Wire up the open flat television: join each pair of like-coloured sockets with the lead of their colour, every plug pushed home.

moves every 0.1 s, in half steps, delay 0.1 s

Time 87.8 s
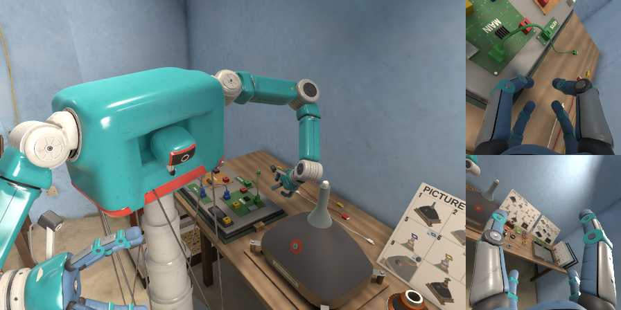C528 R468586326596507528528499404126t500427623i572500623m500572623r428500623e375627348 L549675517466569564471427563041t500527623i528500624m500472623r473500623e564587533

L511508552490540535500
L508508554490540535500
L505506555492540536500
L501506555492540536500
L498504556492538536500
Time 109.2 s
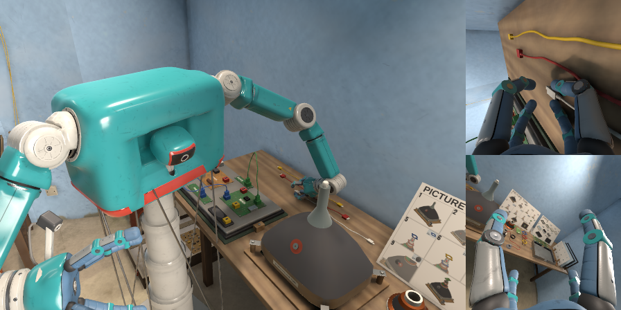C528 R467586325596507528528499404126t500427623i572500623m500572623r428500623e375627348 L571695540452556567580559509035t500524623i524500623m500476623r477500623e562605523

hold
L499504502t500493501i492500500m500508500r507500501
L499506502501500498500t500489501i489500500m500512500r510500501
L499506502t500489500i488500500m500512500r511500500
L497506501t500492497i490500496m500510496r509500496
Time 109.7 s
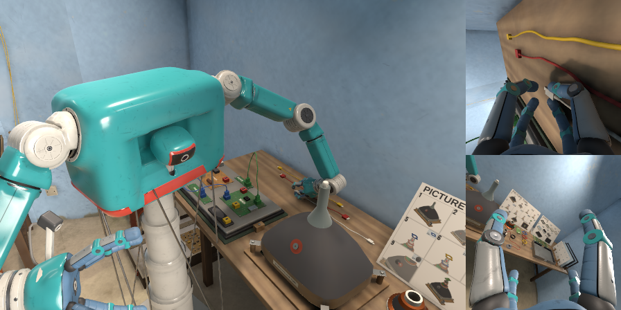C528 R468586325596507528528499404126t500427623i572500623m500572623r428500623e375627348 L572696540452556567581558509018t500516624i516500623m500485624r484500624e562606523

L497506501t500482488i476500483m500524483r526500482
L499506502t500472477i466500467m500534466r538500464
L499506502t500469473i469500467m500532466r539500459
Li471500471m500528471r538500460
Lt500471476i472500473m500527473
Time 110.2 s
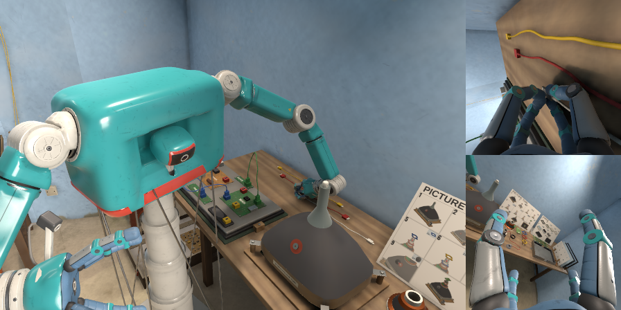C528 R467586325596507528528499404126t500427623i572500623m500572623r428500623e375627348 L571696540452556567581558509004t500514621i505500616m500496616r487500622e561606523

hold
hold
L497482501
L491460509502502496500
L477454540502508486500t500473479i474500476m500525476r537500464e511428556
L457464573502514477500t500478485i479500484m500519484r532500473
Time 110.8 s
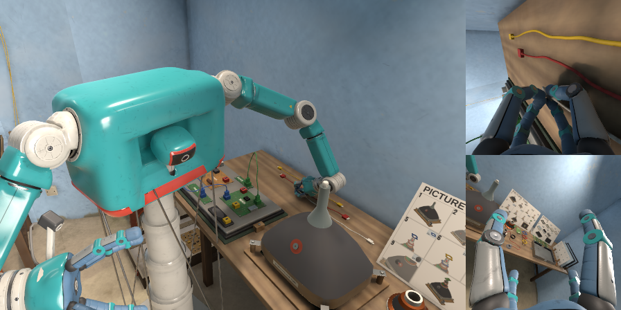C528 R468586325596507528528499404126t500427623i572500623m500572623r428500623e375627348 L570691541454557568582556508004t500514621i505500616m500496616r487500622e563597530

L443478593499516473500t500484490i486500490m500513491r526500481
L440488600498516471500t500488494i491500495m500508496r520500487
L438494599496516471500t500488493m500508495
L435498600496516471500t500487493
L436498598495514473500
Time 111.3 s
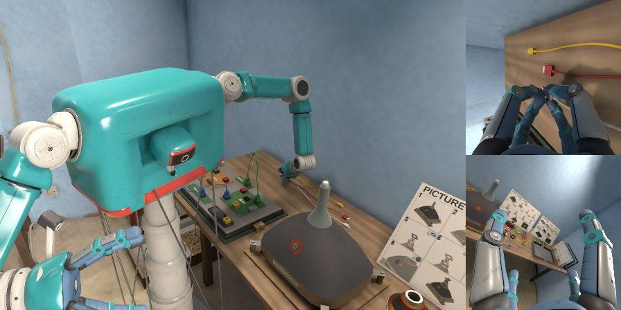C528 R468586325596507528528499404126t500427623i572500623m500572623r428500623e375627348 L555687567482567572594533493006t500515622i507500618m500495617r487500622e556582550

L437498596492514474500
L435498596490514475500
L434498593489514477500
L435498587487514481500
L437498579485512484500
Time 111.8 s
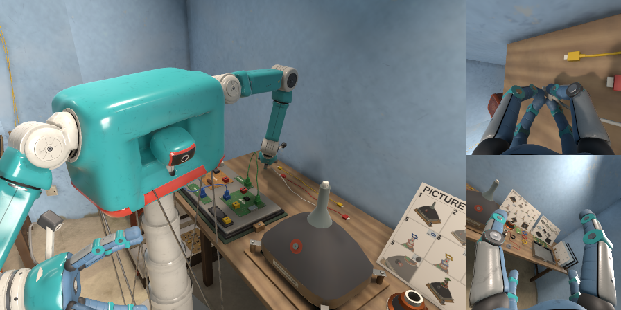C528 R468586326596507528528499404126t500427623i572500623m500572623r428500623e375627348 L538687593508574567597509479006t500515622i507500618m500495617r487500622e547577562

L438498570483510485500
L439496564482510487500
L438494553478510490500
L436492543476510491500
L430486522470508493500e467508524
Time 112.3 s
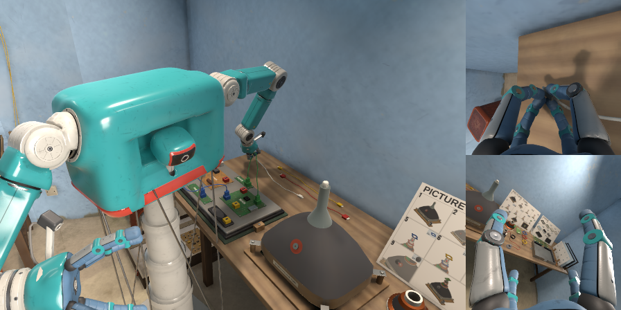C528 R468586326596507528528499404126t500427623i572500623m500572623r428500623e375627348 L520687610522583552595494469006t500515622i507500618m500495617r487500622e537578570

L425480500465508495500e474504519
L420476478460508497500e467500522
L418472459453506498500e468502521
L420470449450504499500e469502519
L424472445448504502500t500485491i487500491m500511492r523501484e467510518
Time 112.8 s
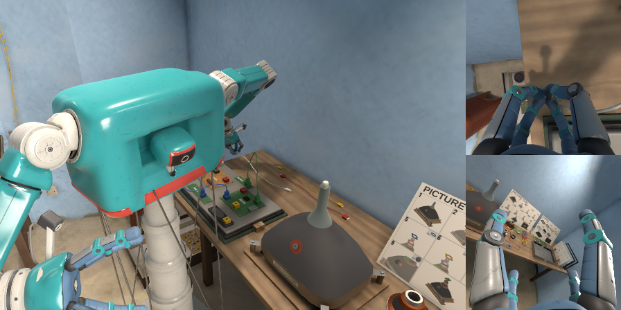C528 R467586326596507528528499404126t500427623i572500623m500572623r428500623e375627348 L499681605528595517592478469006t500515622i507500618m500495617r487500622e528579575

L432476448448504502500t500485492i488500492m500510493r522501485
L441480451448504502500t500486493i489500493m500509494r520501487
L457488460448504502500r520501487
L471496473450504503500r520501486
L482502483459504503500
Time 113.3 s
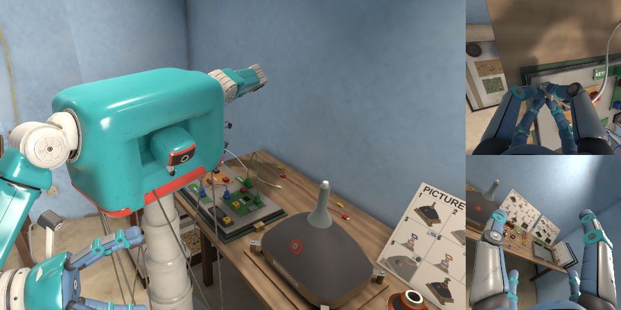C528 R467586326596507528528499404126t500427623i572500623m500572623r428500623e375627348 L483676592526592469592467479007t500515622i507500618m500496617r487500622e519586579

L490504489471502504500
L495502496485502504500
hold
Lt500486492r520501487
hold
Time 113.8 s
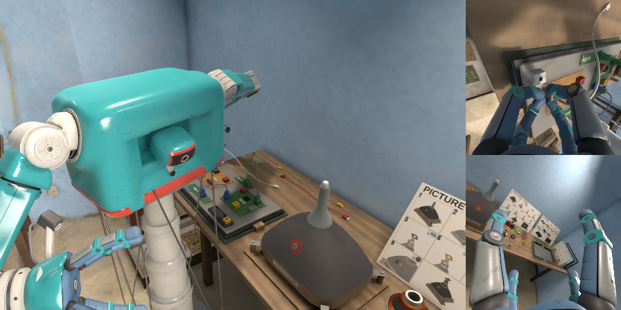C528 R468586326596507528528499404126t500427623i572500623m500572623r428500623e375627348 L481677589523585453593466484007t500515622i507500618m500496617r487500622e516589579

hold
hold
Lr520501487
L503500499r520501487
Lr520501487
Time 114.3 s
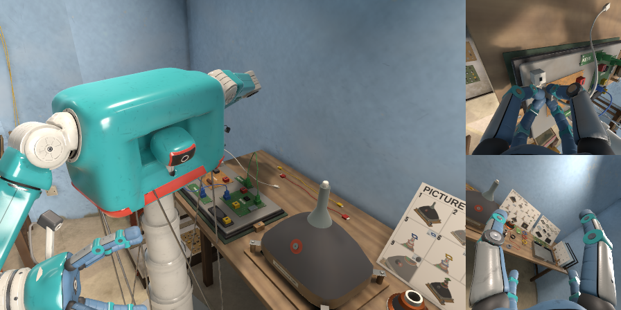C528 R468586326596507528528499404126t500427623i572500623m500572623r428500623e375627348 L481677589523585453593466484006t500515622i507500618m500496617r486500622e516589579

Lr520501487
Lr520501487
Lr520501487
L496496503501500498500r520502487
L491496505r520502487
L488496503498498499500r520502487
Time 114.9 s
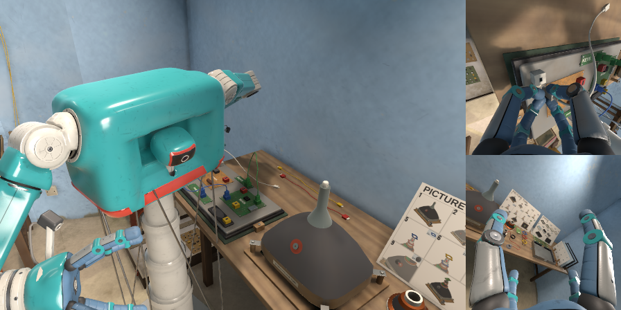C528 R468586326596507528528499404126t500427623i572500623m500572623r428500623e375627348 L480677590523585453592466483006t500515622i507500618m500496617r486500622e515590580

L487496505498498499500r520502487
L491496505r520502487
Lr520502487
Lr520502487
Lr520502487
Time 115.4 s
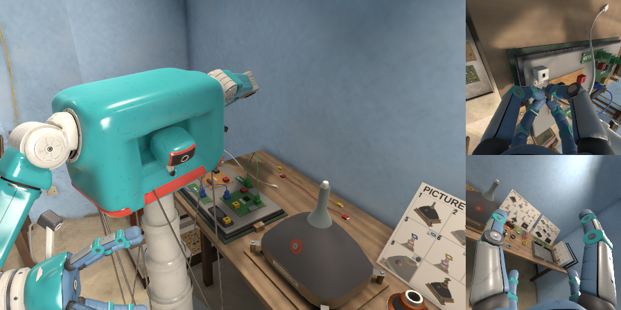C528 R468586326596507528528499404126t500427623i572500623m500572623r428500623e375627348 L479677590524585453592465484006t500515622i507500618m500496617r486500622e514590580

Lr520502487
Lr520502487
Lr520502487
L502502501r520502487
L506504501r520502487
L509506500r520502487
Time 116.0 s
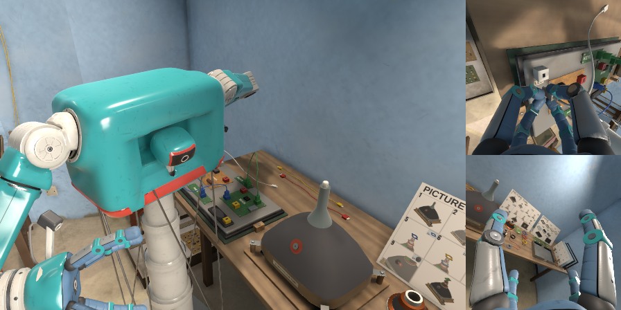C528 R468586326596507528528499404126t500427623i572500623m500572623r428500623e375627348 L479677590524585453592465485006t500515622i507500618m500496617r486500622e514591580

L509504500r520502487
L509504500r520502487
L509506500r520502487
L509506500r520502487
L509504500r520502487
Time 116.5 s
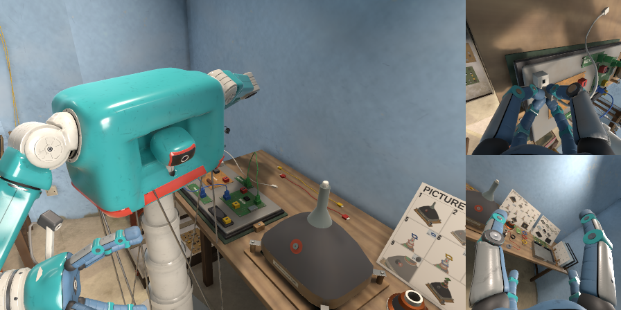C528 R468586326596507528528499404126t500427623i572500623m500572623r428500623e375627348 L482679590524585453592465484006t500515622i507500618m500496617r486500622e515591579

L509504500r520502487
L509506500r520502487
L505504498r520502487
L500504496r520502487
L498504495r520502487
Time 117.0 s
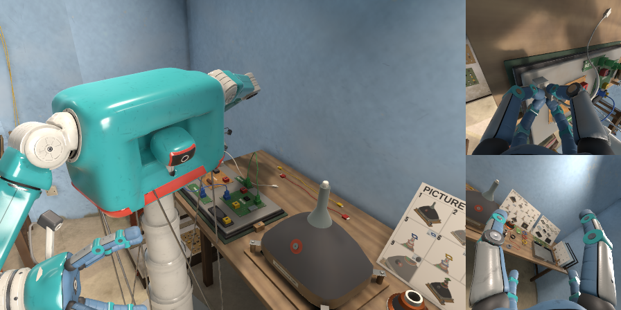C528 R468586326596507528528499404126t500427623i572500623m500572623r428500623e375627348 L483681590524585453592465484006t500515622i507500618m500496617r486500622e515592579

L498502495r520502487
L500502496r520502487
L500504496r520502487
L498504495r520503487
L500498500t501483490i485500490m500513490r525502483
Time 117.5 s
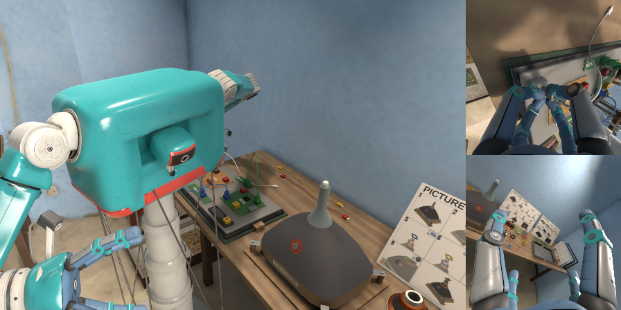C528 R468586326596507528528499404126t500427623i572500623m500572623r428500623e375627348 L483682589524585453592465484006t500515622i507500618m500496617r487500622e515592579

Lt501481488i483500487m500515488r526502481
Lr526502481
Lr526502481
Li484500488r526502481
Lr527502481
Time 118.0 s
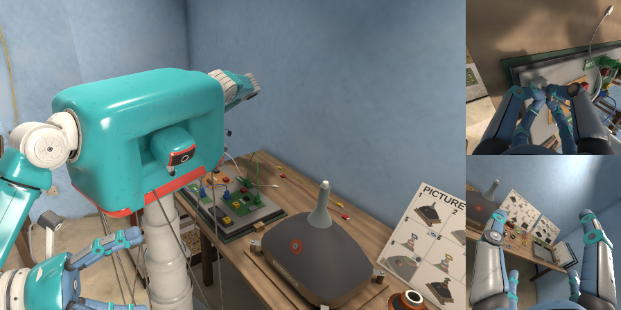C528 R468586326596507528528499404126t500427623i572500623m500572623r428500623e375627348 L483682589524585453592465485006t500515622i506500617m500496617r486500622e515592579

Lt501485492i488500492m500510493r522503485
L500498500502502501500t501487493i490500494m500508494r520503487
L500500500502506501500r520503487
L500500500500506500500r520503487
L496500503t501485491i487500491m500511492r522503485
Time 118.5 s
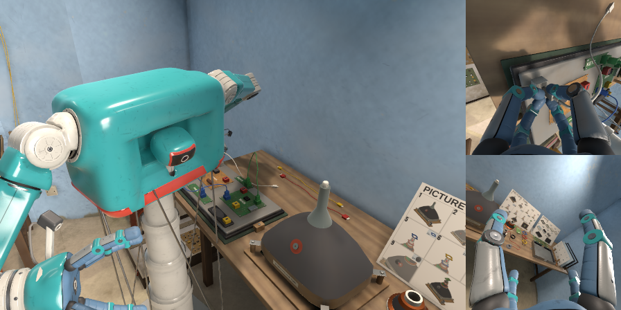C528 R468586326596507528528499404126t500427623i572500623m500572623r428500623e375627348 L483682589522585452592465482007t500515622i506500618m500495617r486500622e516592579

L496500505t501481489i483500488m500515489r527503481
L500500504t501478485i480500483m500519484r530502476
L503500504t501475482i476500479m500522480r534502471
L506502501t501473480i474500475m500525476r536502466
L504502500t501471477i471500471m500527472r539502460
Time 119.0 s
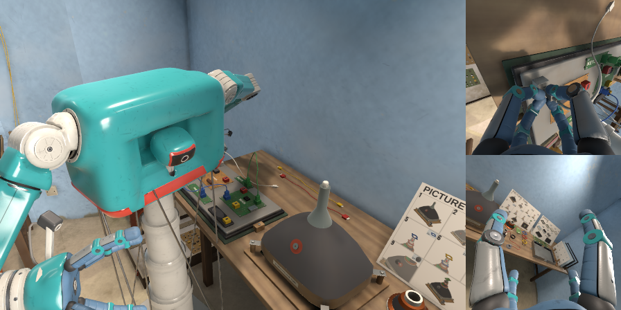C528 R467586325596507528528499404126t500427623i572500623m500572623r428500623e375627348 L483682589522585452592465481004t500514621i506500617m500496616r486500622e515592579

L500502500t501472478r539502460
L500502500500502500500i471500472r539502461
L500504500m500526473r539502460
L500504500500502500500r539502460
Lr539502460
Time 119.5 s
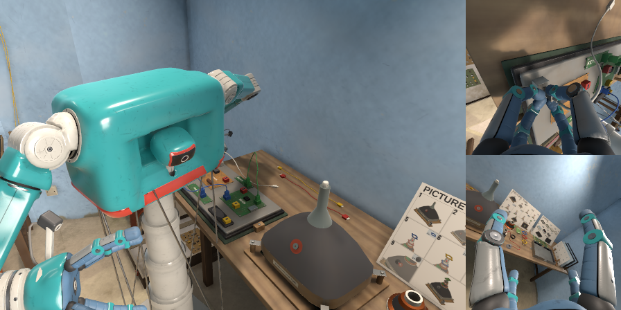C528 R467586325596507528528499404126t500427623i572500623m500572623r428500623e375627348 L483682589522585452592465480004t500514621i506500617m500497616r486500621e515592579

Lr539502460
Lr539502460
Lr539502460
L503506499t501473479r539501460
L503510499502502501500r539501460
L503514499r539501460
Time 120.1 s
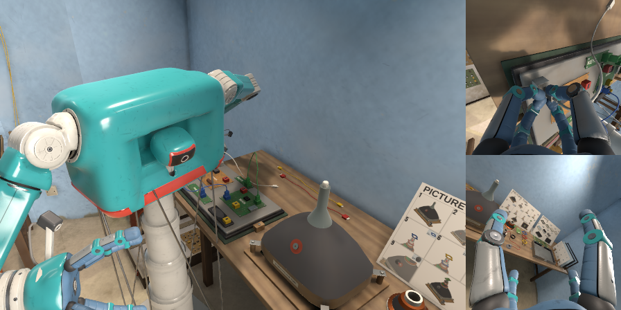C528 R467586325596507528528499404126t500427623i572500623m500572623r428500623e375627348 L483683589521585452592465479004t500514621i506500617m500497616r486500621e515593579

L503514499r539501460
L503516499r539501460
L503516499501502498500r539501460
L504516497r539501460
L504518497t500472477r539500461
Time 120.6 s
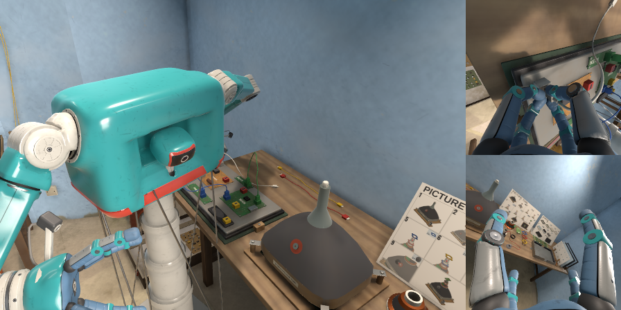C528 R467587325596507528528499404126t500427623i572500623m500572623r428500623e375627348 L483684589521585451591465478003t500513620i506500617m500497616r486500621e515594579

L504518497502500501500
hold
L503512499
L503506499
L503504499
hold
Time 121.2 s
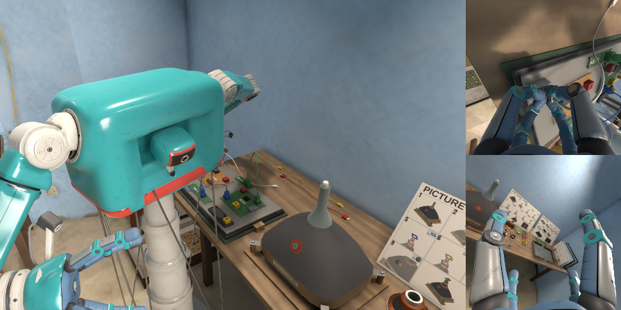C528 R467586325596507528528499404126t500427623i572500623m500572623r428500623e375627348 L483684589521585451591465478003t500513620i506500617m500497616r486500621e515593579

hold
L500498500500500500500
hold
hold
hold
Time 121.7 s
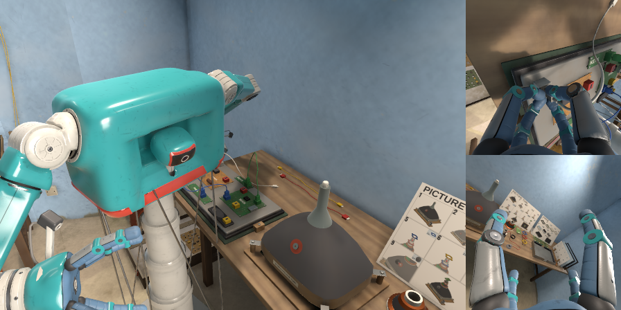C528 R468586326596507528528499404126t500427623i572500623m500572623r428500623e375627348 L483684589521585452591465478003t500513620i506500617m500497616r486500622e515593579

L500498500
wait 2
Li472500472m500525473
Lt500477483i477500479m500521479r535500470
Lt500490495i491500493m500508493r516500491
Lt500501500i503500500m500497500r499500500
Lt500502500i505500500m500496500r498500500
Lt500503500i505500501m500495501r497500500
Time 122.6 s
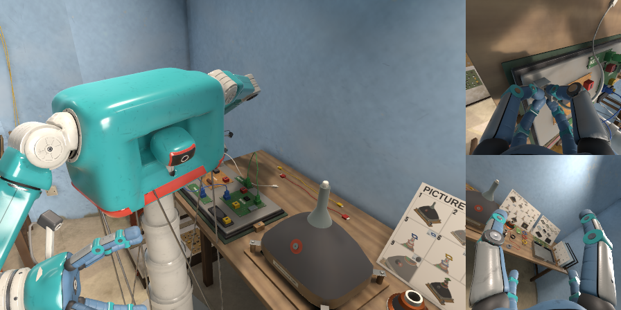C528 R467586326596507528528499404126t500427623i572500623m500572623r428500623e375627348 L483684589521585452591465478009t500516621i509500617m500494616r484500622e515593579

Lt500503500i505500501m500495501r497500500
Lt500507501i510500504m500488504r493500501
Lt500509502i511500505m500486505r492500501
Li510500504m500487505r495500501
Lt500502501i507500502
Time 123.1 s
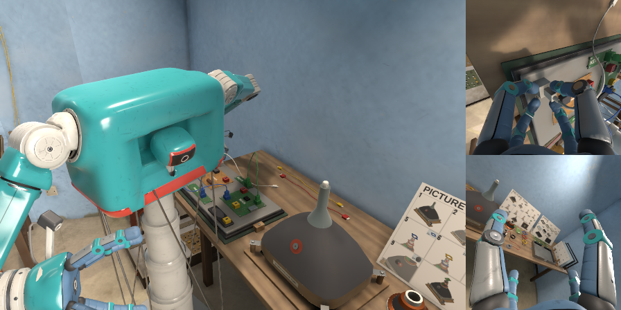C528 R468586326596507528528499404126t500427623i572500623m500572623r428500623e375627348 L483684589521585452591465478031t500525623i521500622m500480621r476500623e515593579

L499496502i504500501m500495502
L496476505
L493452510i501500501
L493422514501500498500
L497398516504504497500
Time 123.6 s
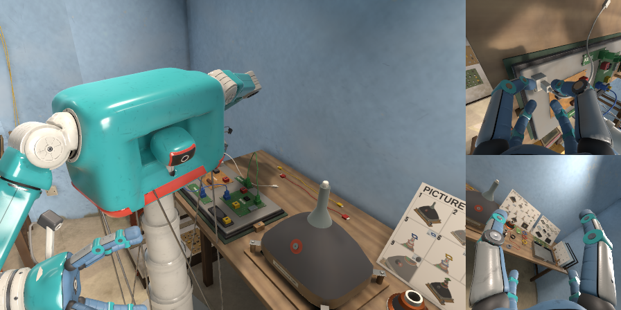C528 R468586326596507528528499404126t500427623i572500623m500572623r428500623e375627348 L482674591521585452591465478036t500524623i525500623m500476623r476500623e517587580

L514398513510516489500
L534416503516528479500
L546442495521534474500
L552462489522536473500
L554480483522536473500
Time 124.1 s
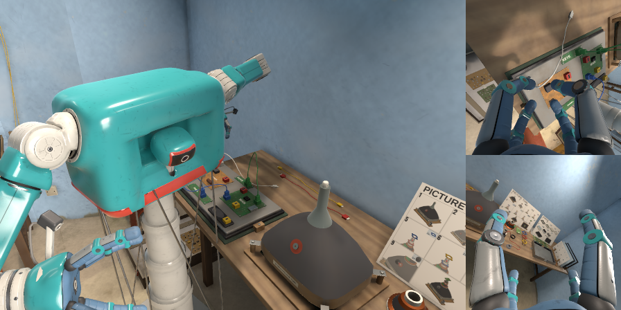C528 R468586326596507528528499404126t500427623i572500623m500572623r428500623e375627348 L491654591526588460574455450036t500524623i525500623m500475623r476500623e527569576

L556492480523536473500
L556500475523536473500
L557508472523536475500
L556514469523536475500
L557518467525538474500
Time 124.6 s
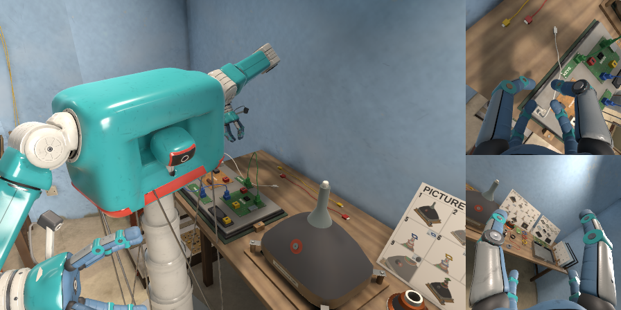C528 R468586326596507528528499404126t500427623i572500623m500572623r428500623e375627348 L507655584535588469540456420036t500524623i525500623m500475623r476500623e534560571

L556522465525538474500
L555524462524536476500
L556524460524536476500
L555526457524538476500
L553530457526538477500
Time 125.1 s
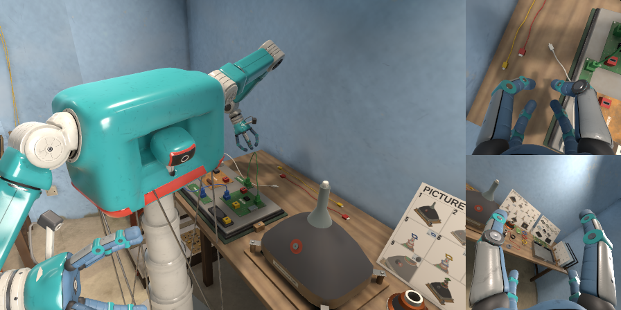C528 R468586326596507528528499404126t500427623i572500623m500572623r428500623e375627348 L523663574546585475499473404036t500524623i525500623m500475623r476500623e537558568

L551532458529538476500
L547534456528536478500
L545536455528536478500
L541540455530536479500
L536542457532536479500
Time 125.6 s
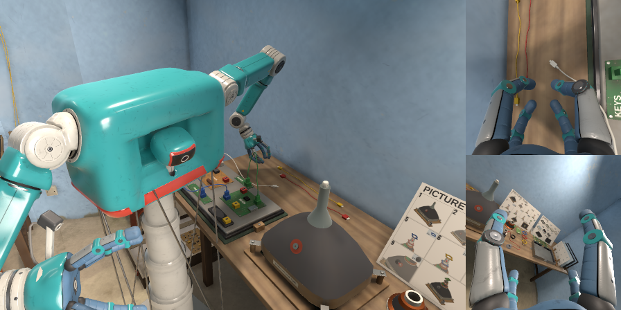C528 R468586326596507528528499404126t500427623i572500623m500572623r428500623e375627348 L537673562556580480463503407036t500524623i525500623m500475623r476500623e538565568

L529546461532536479500
Re500500500 L524548463533534480500e505562498
L518546471536532479500
L515542478536530479500
L508532488530524483500
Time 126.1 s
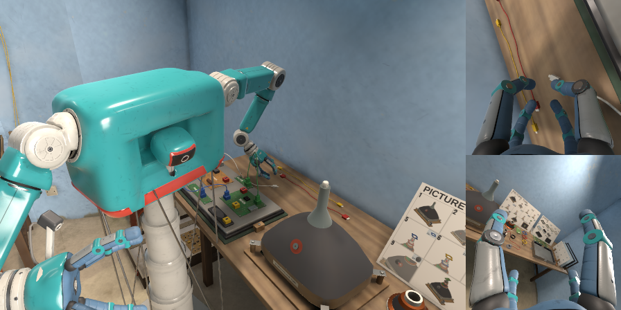C528 R468586326596507528528499404126t500427623i572500623m500572623r428500623e375627348 L543686553566574486441539429036t500524623i525500623m500475623r476500623e538581568

L503520495521516488500
L501510498511510494500
hold
hold
hold
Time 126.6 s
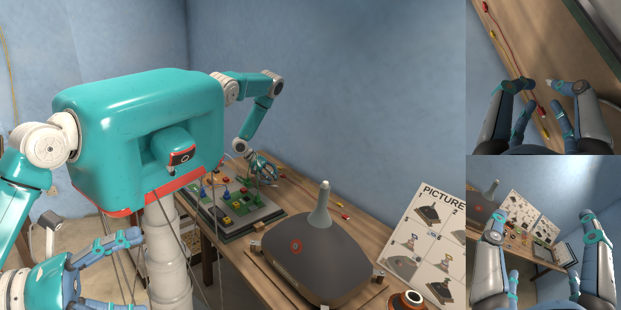C528 R468586326596507528528499404126t500427623i572500623m500572623r428500623e375627348 L544689552568572488438549439036t500524623i525500623m500475623r476500623e538586568

hold
hold
L497496501
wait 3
L505506498
L511512496500502500500
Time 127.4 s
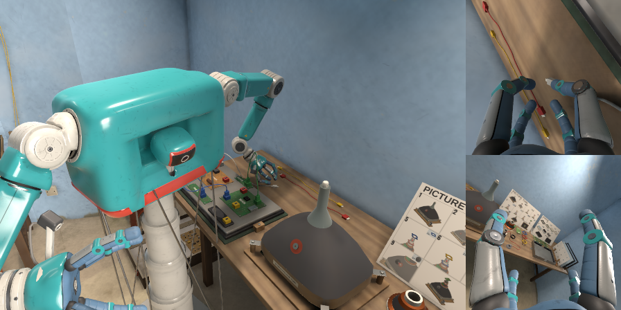C528 R468586326596507528528499404126t500427623i572500623m500572623r428500623e375627348 L544690552568572488438549439036t500524623i525500623m500475623r476500623e538586568

L516518494500504500500
L520520496500504500500
L515522496
L508520497
L503510499
